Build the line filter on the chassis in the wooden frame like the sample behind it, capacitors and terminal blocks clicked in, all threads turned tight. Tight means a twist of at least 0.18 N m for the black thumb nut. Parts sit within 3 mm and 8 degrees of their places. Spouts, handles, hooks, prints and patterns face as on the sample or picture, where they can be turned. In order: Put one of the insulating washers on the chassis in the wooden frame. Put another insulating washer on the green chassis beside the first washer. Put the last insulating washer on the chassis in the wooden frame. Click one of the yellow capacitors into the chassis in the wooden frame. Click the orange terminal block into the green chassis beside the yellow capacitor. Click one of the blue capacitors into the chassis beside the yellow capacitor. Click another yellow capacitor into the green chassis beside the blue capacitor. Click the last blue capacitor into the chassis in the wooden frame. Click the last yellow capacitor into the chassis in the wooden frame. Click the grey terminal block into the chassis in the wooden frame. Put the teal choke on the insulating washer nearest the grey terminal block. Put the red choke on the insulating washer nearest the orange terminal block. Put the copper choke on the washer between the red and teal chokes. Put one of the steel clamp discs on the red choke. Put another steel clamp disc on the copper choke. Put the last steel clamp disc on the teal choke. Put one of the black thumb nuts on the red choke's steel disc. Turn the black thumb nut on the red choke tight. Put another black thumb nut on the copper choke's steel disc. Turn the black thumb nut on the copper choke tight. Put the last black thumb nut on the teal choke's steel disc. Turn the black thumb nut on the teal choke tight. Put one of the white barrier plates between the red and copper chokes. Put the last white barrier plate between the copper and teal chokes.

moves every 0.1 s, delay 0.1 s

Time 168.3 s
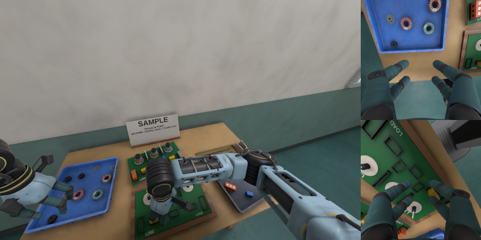C536 R490629293499600500454500411032t519476631i519524631m481525631r481476631e562586306 L408603286500600500598500518045t519530631i519470631m481470631r481531631e373555218

R562500521499564499500
R563500521499565499500
R563500522500565499500
R563500522500565499500
R563500522500564499500
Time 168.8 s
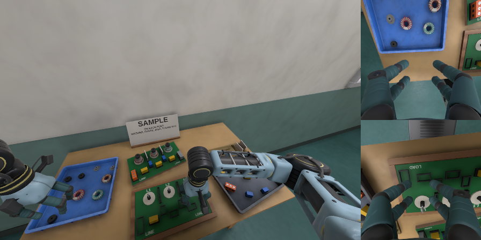C536 R516629303499600500401499490033t519475631i519525631m481525631r481476631e590583298 L407603286500600500598500518045t519530631i519470631m481470631r481531631e373555218

R562500521500564499500
R562500521500564499500
R562500522500565499500
R560500521500562499500
R556500519501558499500
